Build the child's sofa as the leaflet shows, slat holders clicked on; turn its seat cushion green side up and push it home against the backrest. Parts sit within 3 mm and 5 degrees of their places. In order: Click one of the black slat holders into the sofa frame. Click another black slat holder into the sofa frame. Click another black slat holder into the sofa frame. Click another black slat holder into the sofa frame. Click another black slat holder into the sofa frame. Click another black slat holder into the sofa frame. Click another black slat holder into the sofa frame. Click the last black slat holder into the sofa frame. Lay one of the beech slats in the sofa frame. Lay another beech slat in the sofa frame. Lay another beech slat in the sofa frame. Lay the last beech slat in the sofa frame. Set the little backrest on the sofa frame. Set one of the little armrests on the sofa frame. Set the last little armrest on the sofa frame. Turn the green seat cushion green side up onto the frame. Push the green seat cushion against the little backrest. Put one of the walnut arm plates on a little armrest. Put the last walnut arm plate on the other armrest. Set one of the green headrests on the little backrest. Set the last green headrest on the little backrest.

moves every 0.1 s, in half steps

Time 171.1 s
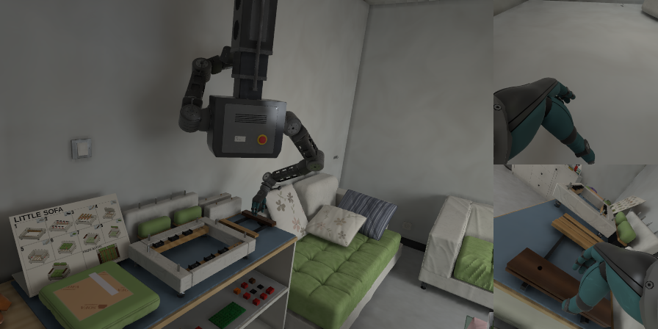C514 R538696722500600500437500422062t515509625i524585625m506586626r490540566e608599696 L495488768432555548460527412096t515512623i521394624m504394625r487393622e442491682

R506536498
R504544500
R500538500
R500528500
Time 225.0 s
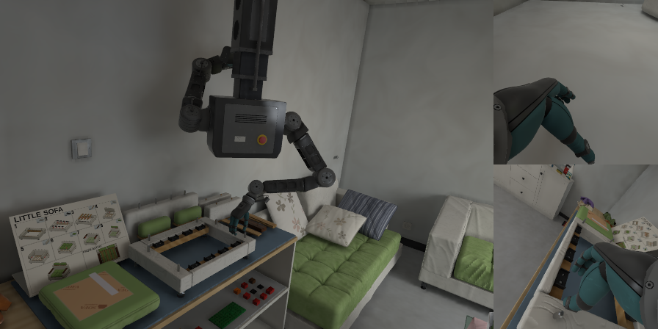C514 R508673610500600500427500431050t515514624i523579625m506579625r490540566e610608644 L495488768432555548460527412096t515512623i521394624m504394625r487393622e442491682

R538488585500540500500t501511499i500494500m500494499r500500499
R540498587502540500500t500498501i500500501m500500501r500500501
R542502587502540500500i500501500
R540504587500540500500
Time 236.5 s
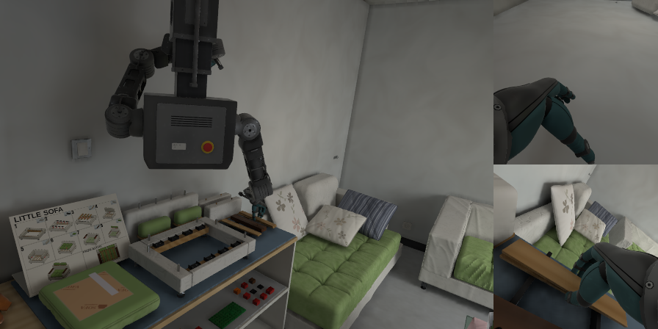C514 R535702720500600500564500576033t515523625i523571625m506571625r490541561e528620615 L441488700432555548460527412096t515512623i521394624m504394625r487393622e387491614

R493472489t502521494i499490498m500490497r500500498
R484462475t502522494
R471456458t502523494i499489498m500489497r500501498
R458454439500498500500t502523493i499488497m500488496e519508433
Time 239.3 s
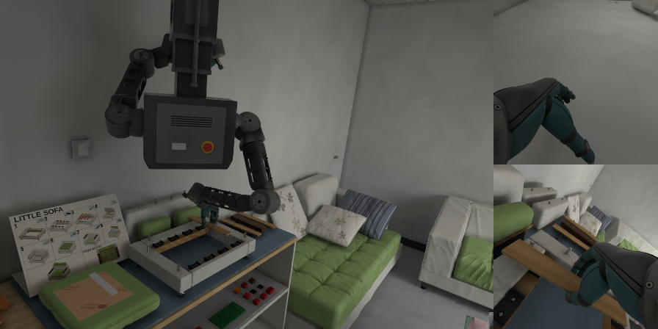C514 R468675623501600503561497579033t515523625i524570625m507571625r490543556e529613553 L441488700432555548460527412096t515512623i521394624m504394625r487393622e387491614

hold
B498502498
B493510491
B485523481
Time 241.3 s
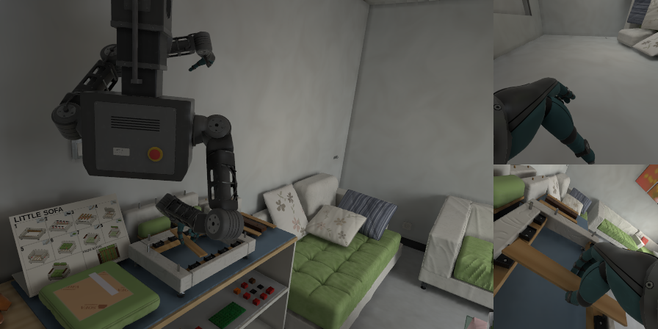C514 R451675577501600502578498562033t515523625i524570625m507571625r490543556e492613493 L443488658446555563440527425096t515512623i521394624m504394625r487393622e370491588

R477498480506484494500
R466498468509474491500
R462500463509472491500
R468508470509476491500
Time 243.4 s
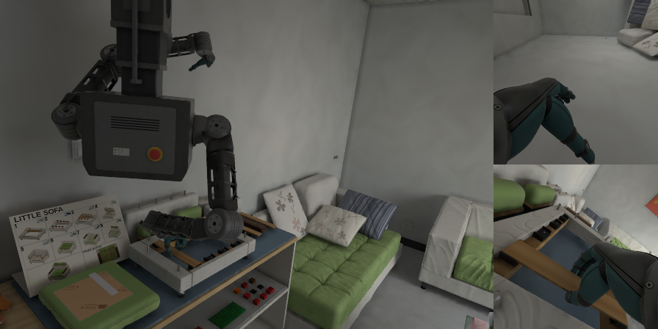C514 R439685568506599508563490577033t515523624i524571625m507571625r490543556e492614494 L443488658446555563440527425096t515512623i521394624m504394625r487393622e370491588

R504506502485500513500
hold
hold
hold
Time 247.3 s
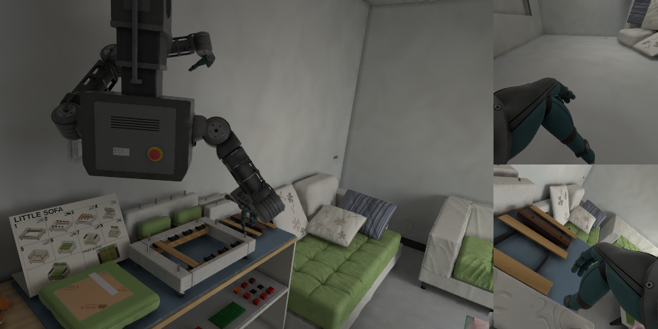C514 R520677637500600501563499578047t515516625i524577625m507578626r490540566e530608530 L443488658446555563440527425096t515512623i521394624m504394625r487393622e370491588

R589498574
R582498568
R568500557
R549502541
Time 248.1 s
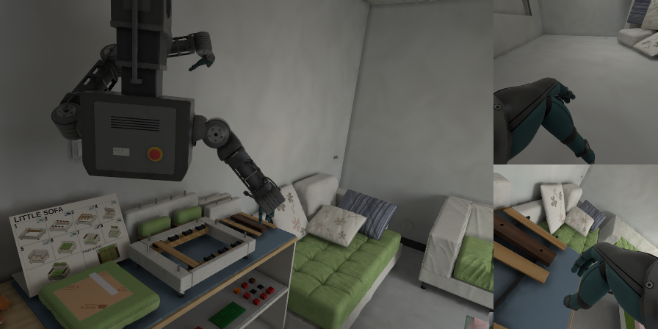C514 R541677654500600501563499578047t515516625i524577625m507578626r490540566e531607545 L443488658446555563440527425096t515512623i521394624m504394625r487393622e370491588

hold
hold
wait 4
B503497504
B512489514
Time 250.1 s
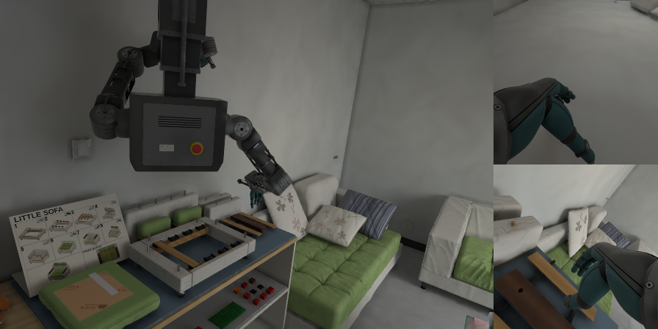C514 R529677710500600502542499591047t515516625i524577625m507578626r490540566e546607602 L432488689432555548460527412096t515512623i521394624m504394625r487393622e379491604

hold
hold
R507524513500508500500
R518550525498518500500
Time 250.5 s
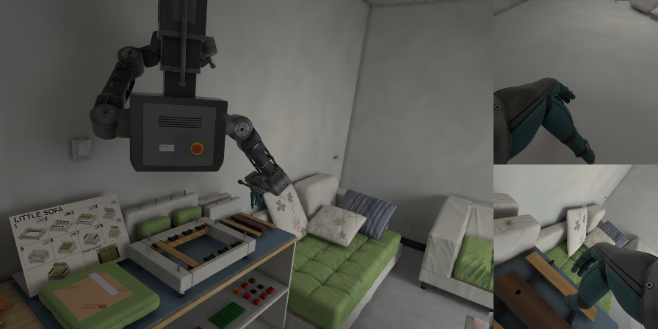C514 R530680711500600501545499589047t515516625i524577625m507578626r490540566e545607603 L433488689432555548460527412096t515512623i521394624m504394625r487393622e379491604

R526576538498526500500
R529584542498528500500
R522578532498524500500
R513560519500516500500
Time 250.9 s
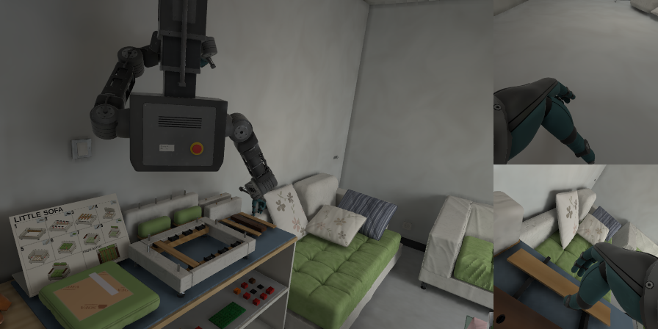C514 R535695719499600499560501580047t515516625i524577625m507578626r490540566e531612613 L433488690432555548460527412096t515512623i521394624m504394625r487393622e379491604

R508536507
R504514502
R502500502500500498500
hold
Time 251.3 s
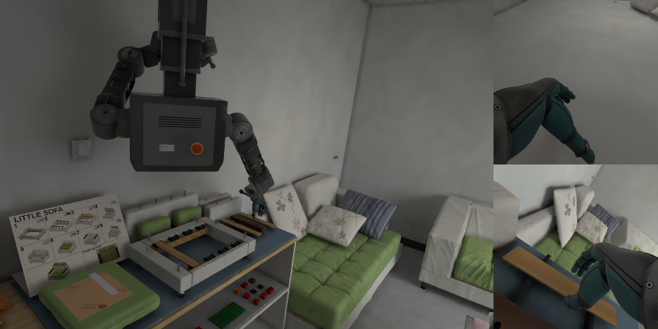C514 R535698719500600500561500579047t515516625i524577625m507578626r490540566e528612616 L433488690432555548460527412096t515512623i521394624m504394625r487393622e379491604

hold
R498516498
R498530500
R496534500
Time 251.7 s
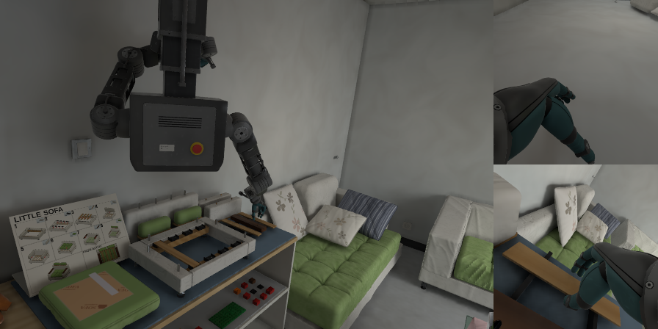C514 R535702719500600500561500579047t515516625i524577625m507578626r490540566e526612618 L433488689432555548460527412096t515512623i521394624m504394625r487393622e379491604

R498526500
hold
hold
R500500500
Rt500506500i500495500m499494500
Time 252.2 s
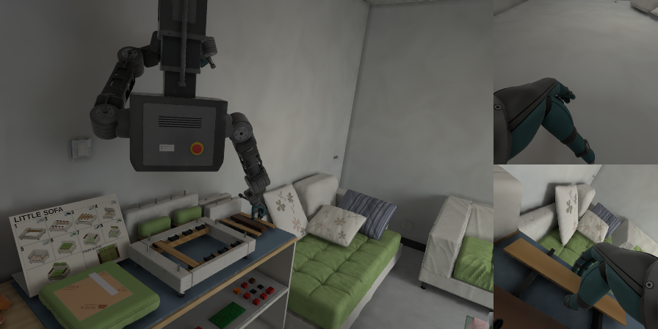C514 R535705719500600500561500579047t515516625i524577625m507578626r490540566e524612619 L433488690432555548460527412096t515512623i521394624m504394625r487393622e379491604

hold
Ri500495500m500494500
Rt500505500i500494500m500494500
Rt500505500
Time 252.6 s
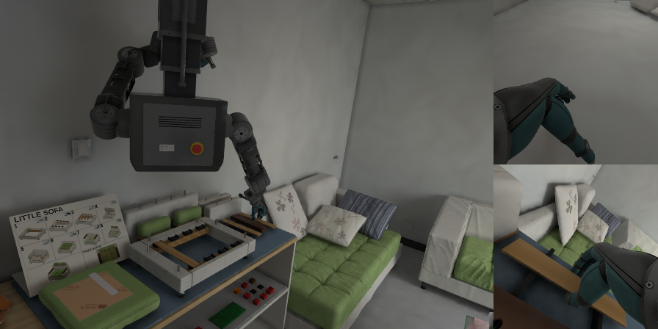C514 R535705719500600500561500579037t515521625i524572626m506572626r490540566e524612619 L433488690432555548460527412096t515512623i521394624m504394625r487393622e379491604

Rt501515496i499493498m500493497r500500499
Rt503530490i498487496m499487494r500500497
Rt503535487i498485495m499484493
Rt503531489i498485496m499485494r500500497
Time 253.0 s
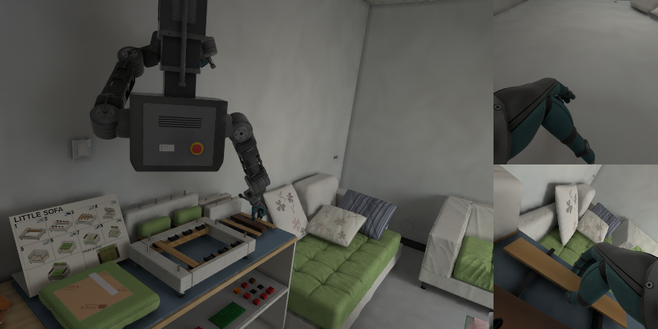C514 R535705719500600500561500579032t516524624i524571625m506571625r490540563e524612619 L433488689432555548460527412096t515512623i521394624m504394625r487393622e379491604

Rt502531489i498483496m500484494r500500497
hold
Rt502529490i499484496m500485495r500500497
Rt502527491i499485496m499486495r500501497
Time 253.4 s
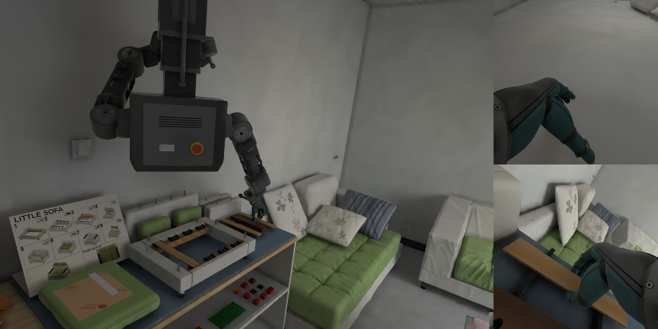C514 R535705719500600500561500579032t515524624i524571625m506571625r490540560e524612619 L433488690432555548460527412096t515512623i521394624m504394625r487393622e379491604

R500498500t501524493i499487497m499487496
R500490500t501522494i498488497m499488496r500501498
R498480498t501521494r500501498
R493464487i499489497m500489496
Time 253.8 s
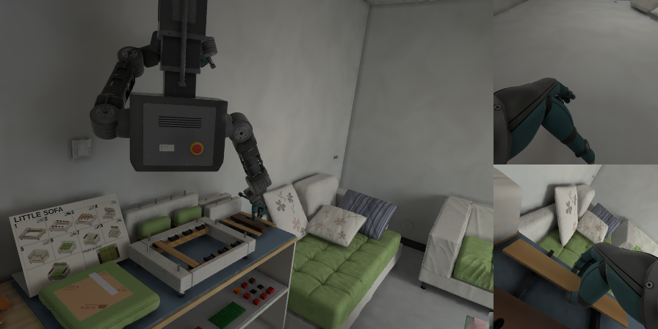C514 R535702719500600500561500579033t515523624i523571625m506571625r490542557e525613618 L433488690432555548460527412096t515512623i521394624m504394625r487393622e379491604

R484454473502500498500t502520495r500501499
R473446452t502522494r500501499
R462448435t502525493i498488497m500488496e549504427
R453454423500500500500t502526492i498488497m500487496e545502423
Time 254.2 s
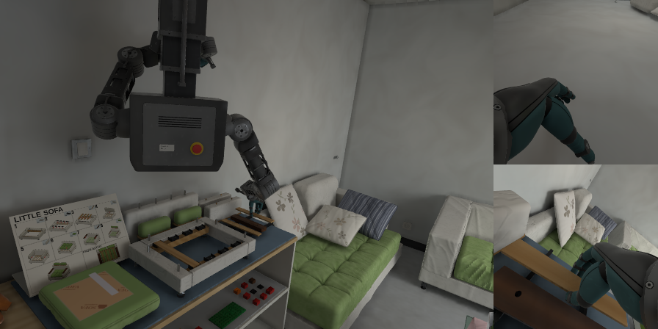C514 R530693710501600501561498579033t515523624i524570625m506570625r490543556e533614605 L432488690432555548460527412096t515512623i521394624m504394625r487393622e379491604

R448462414502500498500i498487497e533502422
R442468406m499487496e523504421
R442470404e519502425
R444470406500500498500e515500429
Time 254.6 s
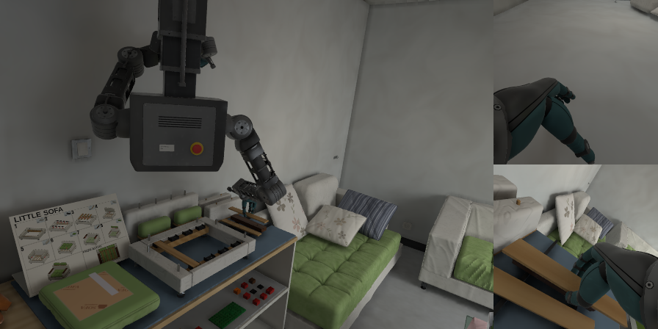C514 R518685690502600503561497579032t515523624i523570625m506570625r490543556e539615590 L432488690432555548460527412096t515512623i521394624m504394625r487393622e379491604

R444470408502500498500e509498432
R442470406e504496434
R442470406500500498500e502496436
R442470406500500498500e500496440
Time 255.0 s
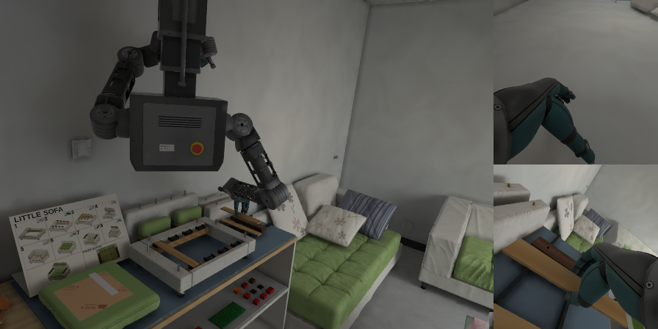C514 R506678671504600504561494579032t515523624i523570625m506570625r490543556e541614576 L433488689432555548460527412096t515512623i521394624m504394625r487393622e379491604

R442472408502500498500e496496442
R444472408e494494441
R442474406502500498500e492494443
R442476406t502524493i499488497m500488496e488494447
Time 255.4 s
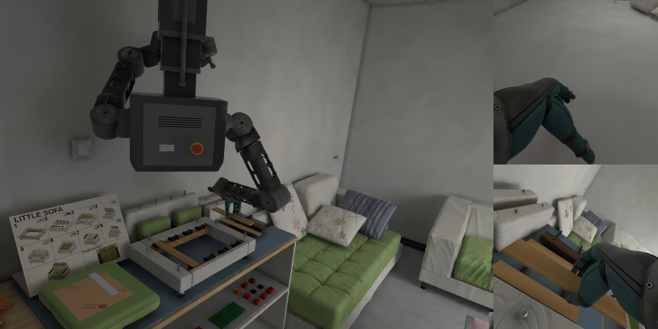C514 R495673652505600506561492579032t515523624i523570625m506570625r490543556e540613564 L433488690432555548460527412096t515512623i521394624m504394625r487393622e379491604

R442482404502500498500e484494447
R442490404e481492449
R440496402502502498500e477494450
R440502404e475494452
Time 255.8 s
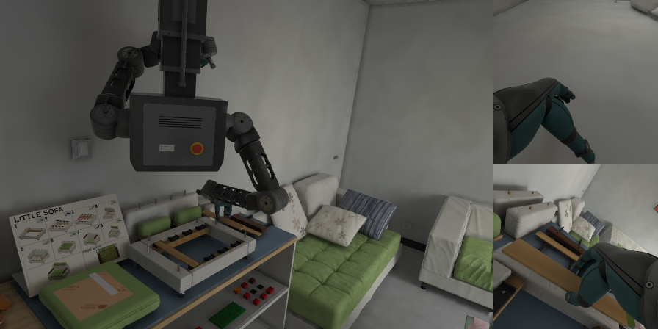C514 R485671635506600507562491578033t515523624i524570625m506570625r490543556e537611553 L433488689432555548460527412096t515512623i521394624m504394625r487393622e379491604

R440504404502500498500e473494454
R440506404e473494456
R440508402502500498500e471494456
R440510402502500498500e467494458
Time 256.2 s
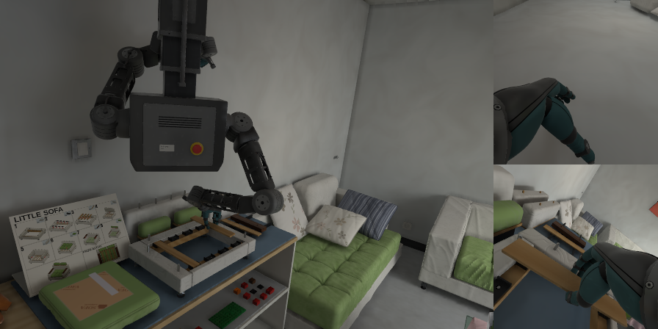C514 R472672613507599509562488578033t515523624i524570625m506570625r490543556e531610544 L432488690432555548460527412096t515512623i521394624m504394625r487393622e379491604

R442510402e465492460
R442510404500500498500e464492464
R444512410502500498500
R451514423
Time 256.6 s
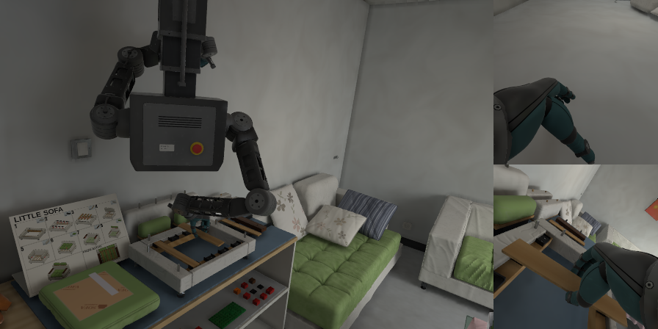C514 R460675594508599511562486578033t515523624i524570625m506570625r490543556e524608537 L433488689432555548460527412096t515512623i521394624m504394625r487393622e379491604

R462514437
R477512458
R486510475
R495506490
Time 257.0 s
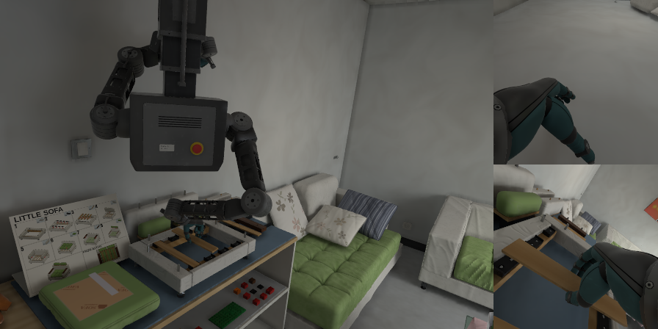C514 R456677586508599511562486577033t515523624i524570625m506570625r490543556e520608533 L433488690432555548460527412096t515512623i521394624m504394625r487393622e379491604

hold
hold
hold
R494508502500500498500
R488516501502500498500
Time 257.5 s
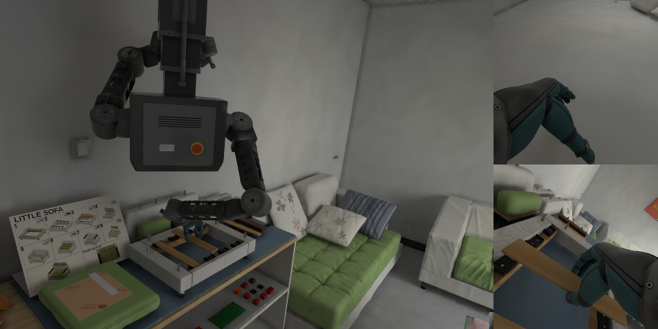C514 R456678586509599511562486578033t515523624i524570625m506570625r490543556e519608533 L433488690432555548460527412096t515512623i521394624m504394625r487393622e379491604

R486522501
R490524499
R496522500
R498518500
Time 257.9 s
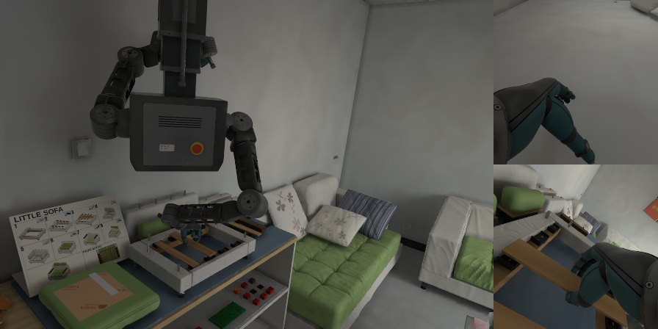C514 R453682586509599512562485577033t515523624i524570625m506570625r490543556e516610534 L433488690432555548460527412096t515512623i521394624m504394625r487393622e379491604

R498514496
R496512496498500502500
R498510498494500506500
R502508502489500509500
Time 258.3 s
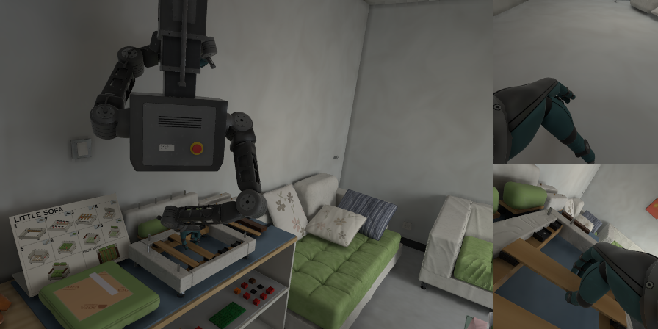C514 R453685586508599510562487578033t515523624i524570625m506571625r490543556e516610535 L433488690432555548460527412096t515512623i521394624m504394625r487393622e379491604

R504508502485500513500e521502509
R502506502485500513500e523504518
R502504502
R500502500496500502500
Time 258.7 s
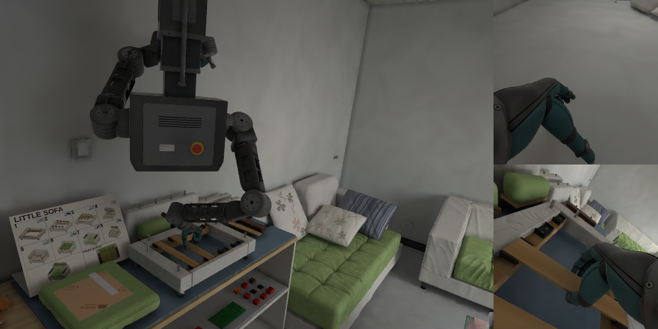C514 R453686586500600501562499578033t515523624i524570625m506570625r490543556e519610537 L433488690432555548460527413096t515512623i521394624m504394625r487393622e379491604

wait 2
Rt502519496i499490498m499490497
R500500500t501506499i500497499m500497499
Rt500499500i500501500m500501500
Rt500497500i500503500m500503500
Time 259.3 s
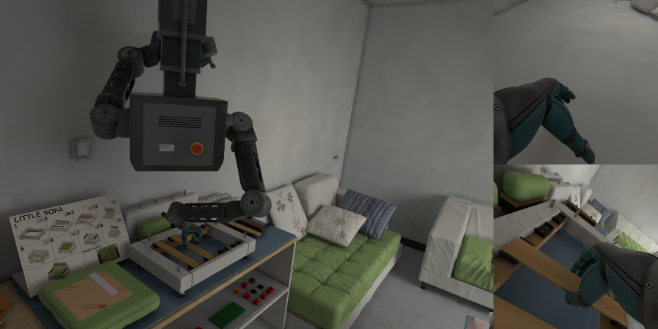C514 R453686586500600501562499578035t515522624i524571625m506571626r490543556e519610537 L433488690432555548460527412096t515512623i521394624m504394625r487393622e379491604

Rt500495500i500505500m500505500
Rt500494500i500507500m500507500r500498504
Rt500496500i500504500m500504500r500499505
Rr500500507
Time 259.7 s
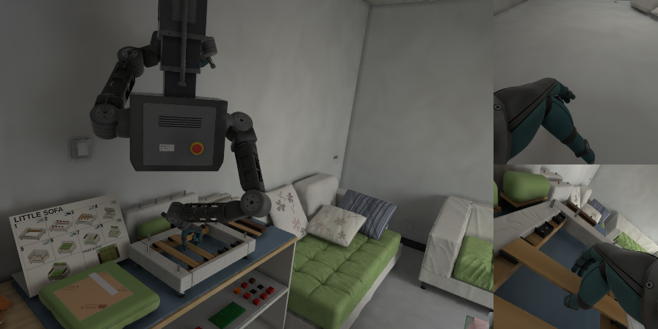C514 R453686586500600501562499578047t515516624i524578625m506578626r490542559e519610537 L433488690432555548460527412096t515512623i521394624m504394625r487393622e379491604

Rr500499506
Rr500499505
hold
R500500498t500501500r500499502
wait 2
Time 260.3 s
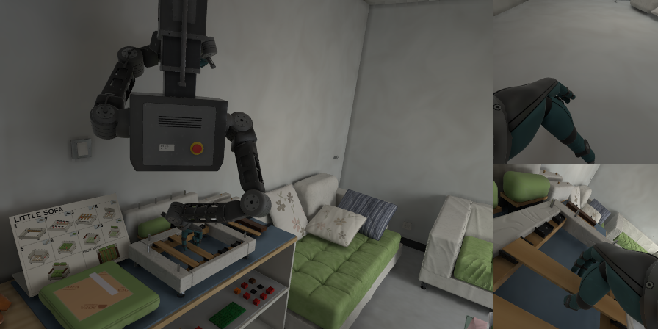C514 R453686586500600501562499578046t515516624i524578625m506578626r490540566e519610537 L433488690432555548460527412096t515512623i521394624m504394625r487393622e379491604

hold
R500490500
R502478504
R507468515502500500500
R516464527504500498500
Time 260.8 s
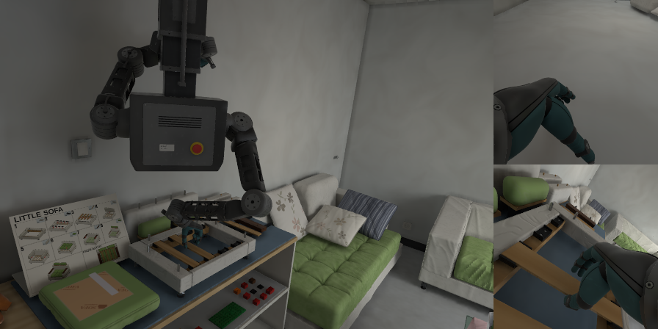C514 R453682587500600501562499578046t515516624i524578625m506578626r490540566e520610536 L433488689432555548460527412096t515512623i521394624m504394625r487393622e379491604

R529468548506500496500
R539474569506500494500
R548484587509500493500e528512536
R554492596511500493500e529514542
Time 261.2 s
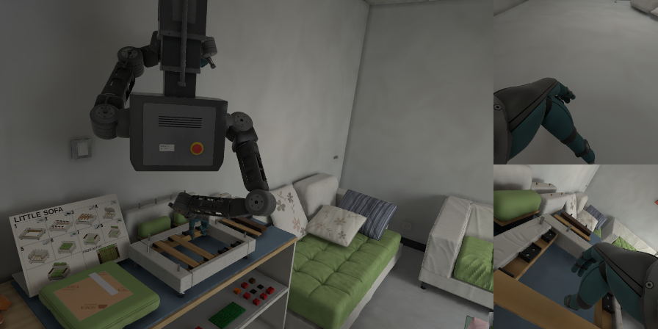C514 R461677599504600506562493578046t515516624i524578625m506578626r490540566e525610540 L433488689432555548460527412096t515512623i521394624m504394625r487393622e379491604

R559496600511500493500e529514544
R559498600511500493500e527512542
R557496602511500493500e525510544
R557498600511500493500e523508546
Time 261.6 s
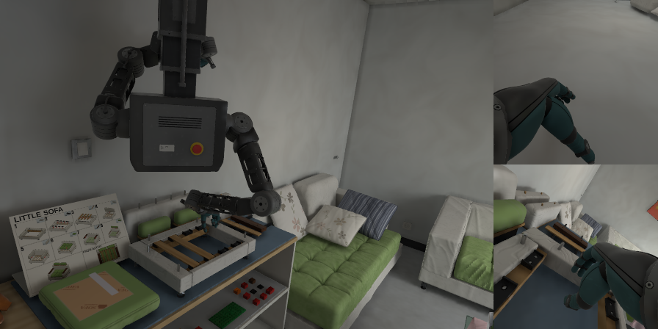C514 R473676620509599513562485577046t515516624i524578625m506578626r490540566e530613549 L433488690432555548460527412096t515512623i521394624m504394625r487393622e379491604

R557498600511500493500e523508546
R559498600511500493500e523508548
R559498600511500493500e521506548
R559498600511500493500e519504549
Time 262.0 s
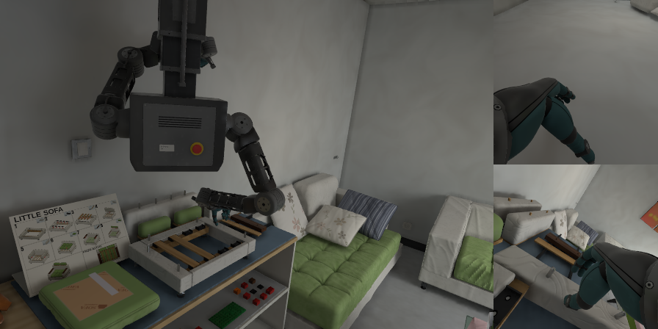C514 R483675638513597519561477576046t515516624i524578625m506578626r490540566e535614558 L432488690432555548460527412096t515512623i521394624m504394625r487393622e379491604

R557500600511500493500e517504549
R557504600513500493500e513504549
R558510598513500493500e511504551
R558516596511500493500
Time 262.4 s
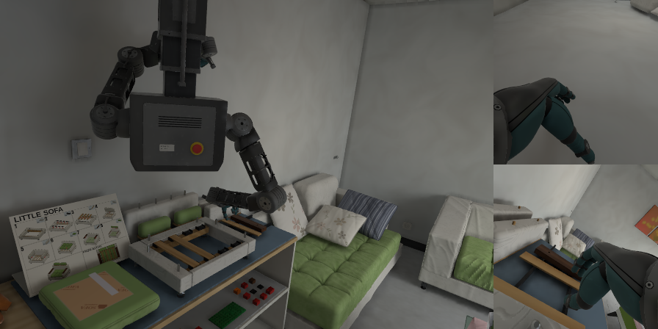C514 R496676661518594527559467574046t515516624i524578625m506578626r490540566e537615568 L433488689432555548460527412096t515512623i521394624m504394625r487393622e379491604

R558520598511500493500
R556522598511500493500
R556526596511500493500
R554526590511500493500
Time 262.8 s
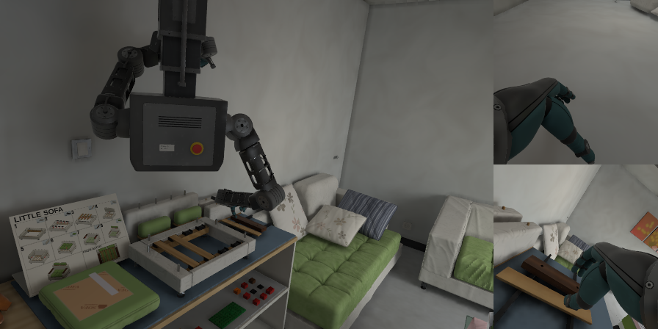C514 R508680681523591534558459571046t515516624i524578625m506578626r490540566e536617579 L433488690432555548460527412096t515512623i521394624m504394625r487393622e379491604

R545526577508498495500e493504552
R534526560506498496500e493502544
R522522538504500498500
R511518519502500498500
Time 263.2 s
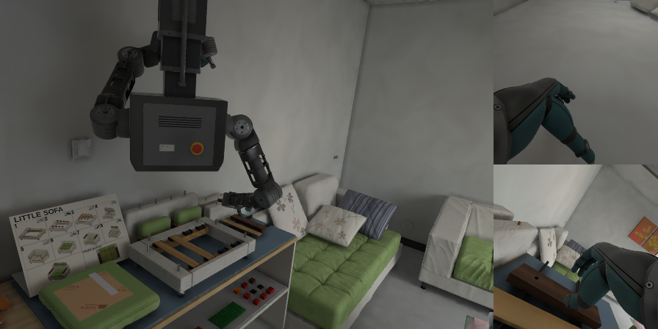C514 R515685694526589538556454569046t515516624i524578625m506578626r490540566e534618588 L433488690432555548460527412096t515512623i521394624m504394625r487393622e379491604

R504512506
hold
hold
hold
R500508500
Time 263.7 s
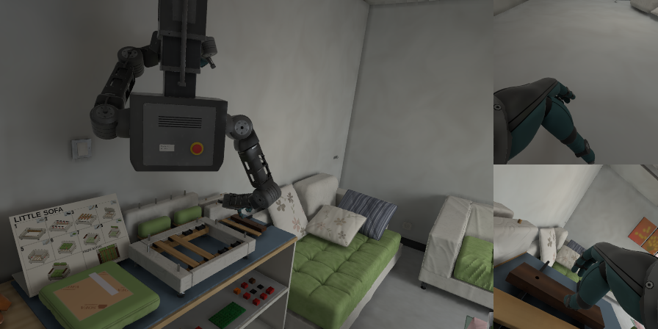C514 R516687695526589538556454569046t515516624i524578625m506578626r490540566e534618588 L433488690432555548460527412096t515512623i521394624m504394625r487393622e379491604

R500516500
R500528500
R500536500502500502500
R502534504
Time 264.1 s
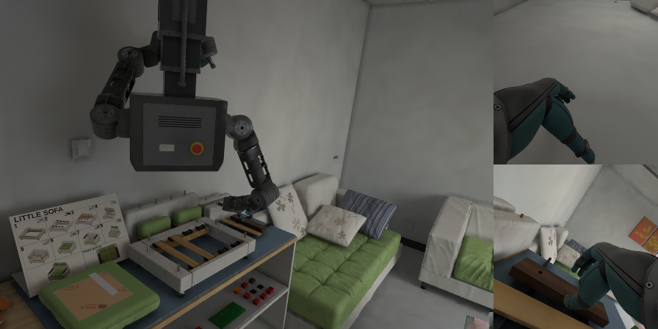C514 R516692695526589538556454569046t515516624i524578625m506578626r490540566e531619589 L433488690432555548460527412096t515512623i521394624m504394625r487393622e379491604

R504528506
R507522509
R507518509
R505514508
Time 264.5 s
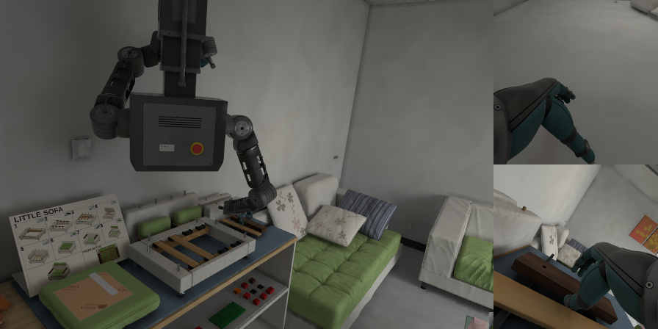C514 R517697697525589539556454569046t515516624i524578625m506578626r490540566e529620591 L433488689432555548460527412096t515512623i521394624m504394625r487393622e379491604

R504512506
R504512506
R504514506
R502510502
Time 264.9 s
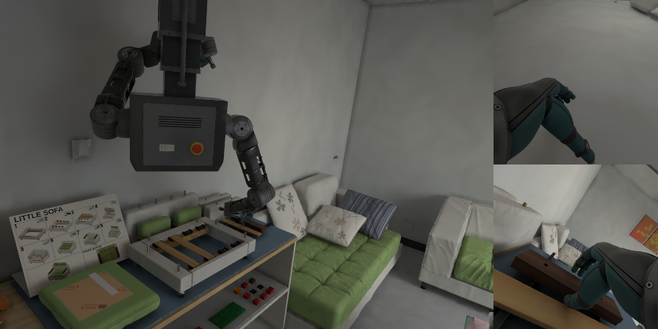C514 R518699698525589539556454569046t515517624i524578625m506578626r490540566e527620593 L433488690432555548460527412096t515512623i521394624m504394625r487393622e379491604

R496506494t500499500
R493502487
R489500483t500497500
R487496481
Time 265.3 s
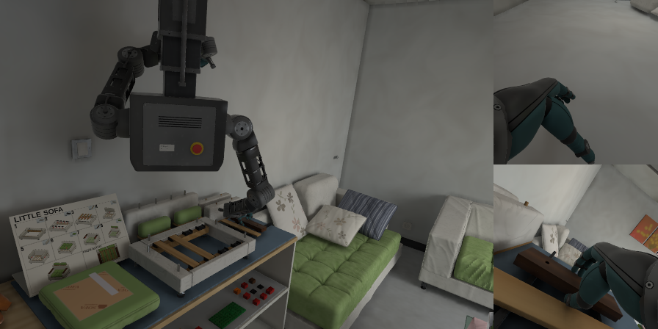C514 R517700697525589539556454569045t515518624i524578625m506578626r490540566e527620592 L433488690432555548460527412096t515512623i521394624m504394625r487393622e379491604

R485492481
R487486485498500502500
R489482487494500504500
R491480489487498507500t500500501e523490491
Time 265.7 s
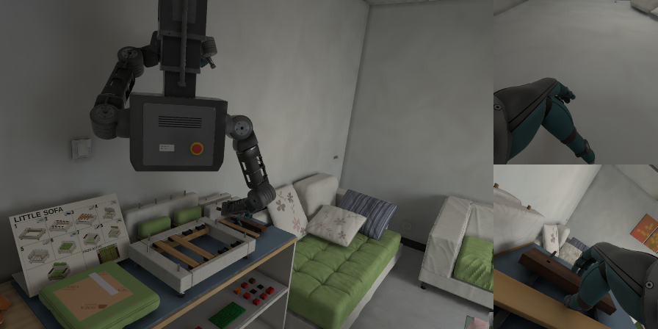C514 R514697693524590537557456570047t515516624i524578625m506578626r490540566e529620589 L433488689432555548460527412096t515512623i521394624m504394625r487393622e379491604

R491486487481498511500t500501500e524490494
R491494487477498514500t500501500e522490497
R489502485473498518500
R487506483471498520500
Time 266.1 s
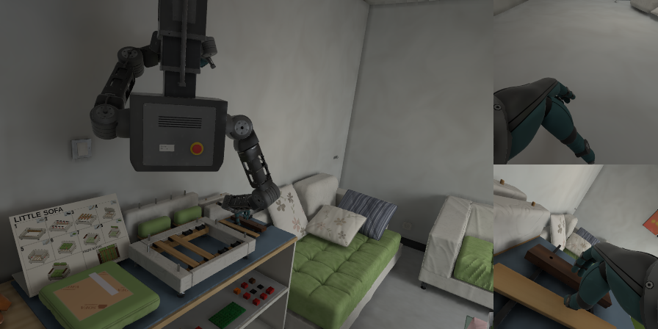C514 R512696690517595526558469575046t515517624i524577625m506578626r490540566e533618588 L432488690432555548460527412096t515512623i521394624m504394625r487393622e379491604

R485508483471496518500
R487508485473496516500
R489506489477498514500
R493504491483498511500
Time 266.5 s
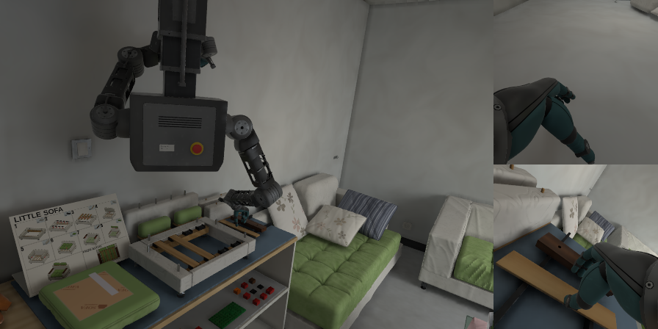C514 R509698686503600505559494580046t515517624i524577625m506578626r490540566e535617590 L433488690432555548460527412096t515512623i521394624m504394625r487393622e379491604

R494502494489498507500
R498502496494500504500
R500500500
hold
